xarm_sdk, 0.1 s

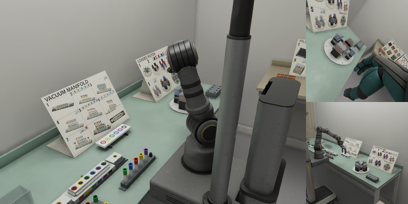R 270 -339 1013, 1 2 -100, 1 -100 -2, 47, tips 12 10 105, 20 69 105, 5 68 105. Base. Camera -209 756 1523, 48 -76 -43, -85 -53 -1
arm.set_servo_cartesian([270.0, -339.2, 1012.7, -179.1, -0.5, 0.5])
arm.set_gripper_position(491)
arm.move_thumb(12.5, 9.5, 104.6)
arm.move_index(19.6, 68.8, 105.0)
arm.move_middle(5.3, 68.4, 105.3)
base.move(0.0, 0.0, 0.0)

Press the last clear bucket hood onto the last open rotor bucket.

finish()
